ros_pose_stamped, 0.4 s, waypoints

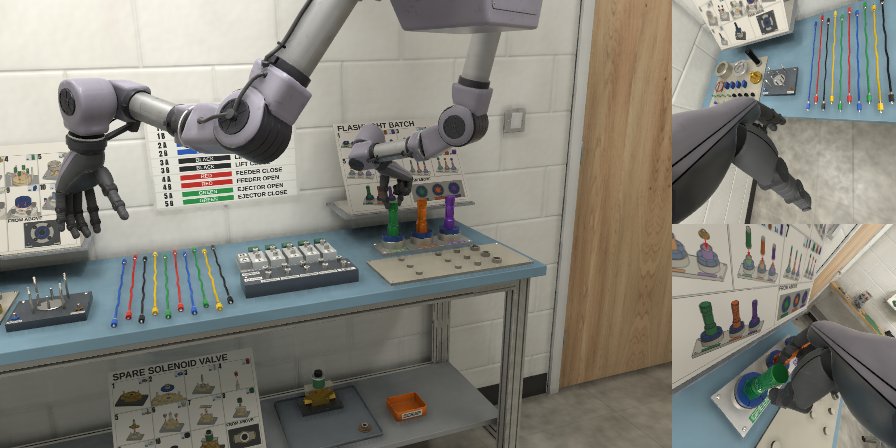R 396 -389 1007, -1 1 -100, -28 -96 -1, 21, tips 15 21 124, 23 72 126, 5 43 69, -12 41 61, -27 39 54. L 492 451 1141, -37 -5 -93, -93 -7 37, 96, tips 15 12 123, 26 -105 124, 5 -106 125, -16 -106 122, -40 -102 103. Base. Camera -441 945 1402, 60 -75 -28, -79 -62 -3
right_pose: {position: {x: 0.3965, y: -0.3889, z: 1.0068}, orientation: {x: -0.990, y: 0.141, z: 0.006, w: 0.005}}
right_gripper: {position: 0.0214}
right_thumb: {thumb_x: 0.0146, thumb_y: 0.0211, thumb_z: 0.1240}
right_index: {index_x: 0.0227, index_y: 0.0716, index_z: 0.1256}
right_middle: {middle_x: 0.0050, middle_y: 0.0435, middle_z: 0.0687}
right_ring: {ring_x: -0.0115, ring_y: 0.0412, ring_z: 0.0606}
right_little: {little_x: -0.0274, little_y: 0.0386, little_z: 0.0542}
left_pose: {position: {x: 0.4917, y: 0.4513, z: 1.1406}, orientation: {x: 0.723, y: -0.665, z: -0.121, w: 0.144}}
left_gripper: {position: 0.0960}
left_thumb: {thumb_x: 0.0150, thumb_y: 0.0120, thumb_z: 0.1231}
left_index: {index_x: 0.0259, index_y: -0.1054, index_z: 0.1244}
left_middle: {middle_x: 0.0050, middle_y: -0.1062, middle_z: 0.1253}
left_ring: {ring_x: -0.0161, ring_y: -0.1063, ring_z: 0.1217}
left_little: {little_x: -0.0397, little_y: -0.1020, little_z: 0.1032}
base: {forward: 0.0000, left: 0.0000, turn_left: 0.000}

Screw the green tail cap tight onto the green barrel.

right_pose: {position: {x: 0.3963, y: -0.3939, z: 1.0066}, orientation: {x: -0.952, y: -0.307, z: 0.001, w: 0.001}}
right_gripper: {position: 0.0219}
right_thumb: {thumb_x: 0.0146, thumb_y: 0.0209, thumb_z: 0.1240}
right_index: {index_x: 0.0223, index_y: 0.0717, index_z: 0.1256}
right_middle: {middle_x: 0.0050, middle_y: 0.0435, middle_z: 0.0737}
right_ring: {ring_x: -0.0115, ring_y: 0.0402, ring_z: 0.0656}
right_little: {little_x: -0.0274, little_y: 0.0376, little_z: 0.0592}
left_pose: {position: {x: 0.4916, y: 0.4511, z: 1.1404}, orientation: {x: 0.723, y: -0.665, z: -0.121, w: 0.144}}
base: {forward: -0.0001, left: 0.0001, turn_left: 0.000}
